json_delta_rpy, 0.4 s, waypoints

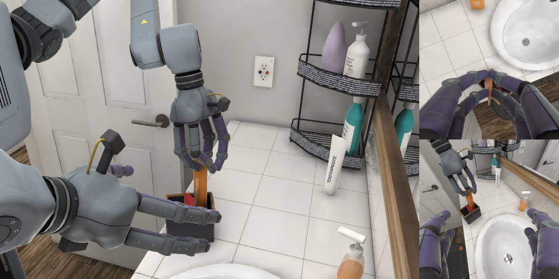R 559 -112 302, 25 79 -55, 94 -33 -3, 151, tips 22 -87 176, 22 87 176, -22 87 176, -22 -87 176. L 544 157 209, 24 -12 -96, -39 -92 2, 0, tips 22 6 175, 22 -10 175, -22 -8 176, -22 12 176. Camera 766 -501 656, -27 83 -48, 95 31 0

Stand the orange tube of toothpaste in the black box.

{"right": {"position": {"x": 0.0, "y": -0.3, "z": 0.0}}, "left": {"position": {"x": 0.1, "y": 0.2, "z": -39.9}, "rotation": {"roll": -0.2, "pitch": -0.3, "yaw": 0.1}, "thumb": {"thumb_x": 0.0, "thumb_y": -2.5, "thumb_z": -1.7}, "index": {"index_x": 0.0, "index_y": 4.1, "index_z": -1.4}, "middle": {"middle_x": 0.0, "middle_y": 4.2, "middle_z": -1.5}, "ring": {"ring_x": 0.0, "ring_y": -3.8, "ring_z": -1.5}}}
